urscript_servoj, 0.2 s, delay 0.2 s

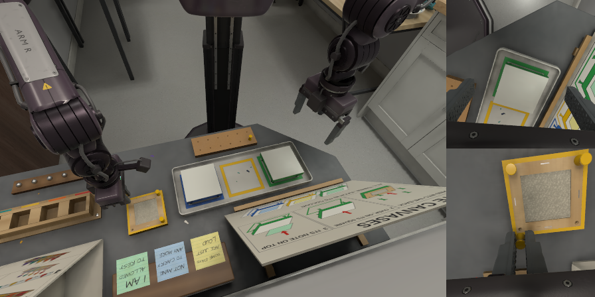R joints 87 37 -118 74 -61 6 25, 543 -265 852, 0 0 -100, 97 25 0, 10. L joints 105 57 -116 122 -74 0 94, 391 228 970, 0 0 -100, 87 50 0, 110. Torso joints 793. Base. Camera 772 -25 1415, -56 3 -83, 2 100 2
servoj([1.5267, 0.6485, -2.0567, 1.2976, -1.0601, 0.0982, 0.4323]) # right
rq_move(231) # right
servoj([1.8402, 0.9870, -2.0291, 2.1378, -1.2932, -0.0058, 1.6373]) # left
rq_move(0) # left
set_torso([0.793])
set_base([0.000, 0.000, 0.0000])

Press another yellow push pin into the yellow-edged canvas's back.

servoj([1.4995, 0.6335, -2.0587, 1.2702, -1.0397, 0.0943, 0.4267]) # right
rq_move(254) # right
servoj([1.8399, 0.9863, -2.0291, 2.1362, -1.2930, -0.0050, 1.6363]) # left
set_base([0.000, 0.000, 0.0002])
